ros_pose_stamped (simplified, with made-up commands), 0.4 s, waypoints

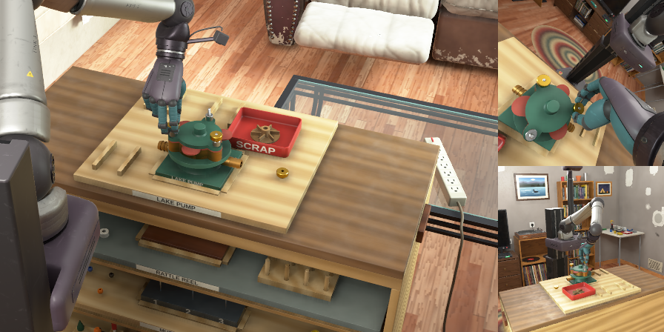R 493 -180 135, 9 -3 -100, -99 12 -9, 19, tips 15 29 124, 24 62 124, 6 64 125, -10 43 56, -22 42 51. Camera -941 -431 1107, 80 5 -60, 9 -100 3
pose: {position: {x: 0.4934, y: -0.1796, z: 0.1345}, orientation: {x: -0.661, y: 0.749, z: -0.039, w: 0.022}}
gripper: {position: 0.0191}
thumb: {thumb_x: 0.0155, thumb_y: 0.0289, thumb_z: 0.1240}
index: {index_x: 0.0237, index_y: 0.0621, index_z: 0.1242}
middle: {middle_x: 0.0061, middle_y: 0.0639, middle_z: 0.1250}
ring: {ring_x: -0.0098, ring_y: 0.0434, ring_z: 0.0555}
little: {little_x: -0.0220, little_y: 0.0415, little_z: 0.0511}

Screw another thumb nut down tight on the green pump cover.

pose: {position: {x: 0.4931, y: -0.1783, z: 0.1348}, orientation: {x: -0.569, y: 0.822, z: -0.032, w: 0.023}}
gripper: {position: 0.0270}
thumb: {thumb_x: 0.0153, thumb_y: 0.0251, thumb_z: 0.1241}
index: {index_x: 0.0239, index_y: 0.0662, index_z: 0.1242}
middle: {middle_x: 0.0062, middle_y: 0.0683, middle_z: 0.1250}
ring: {ring_x: -0.0099, ring_y: 0.0436, ring_z: 0.0553}
little: {little_x: -0.0217, little_y: 0.0415, little_z: 0.0511}
